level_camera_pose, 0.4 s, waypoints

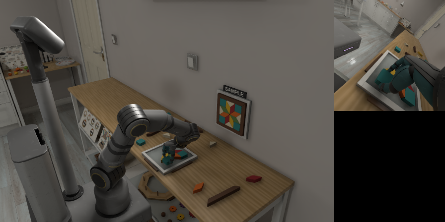R -34 711 941, -19 98 -9, -57 -4 82, 23, tips 13 14 104, 13 61 105, 5 37 55. Base. Camera 764, -2 44 90, 100 5 0
R492678485481598491443496582023t500500500i500500500m500500500 B500500500

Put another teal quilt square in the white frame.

R492682485481598491443497582008t500507499i501493499
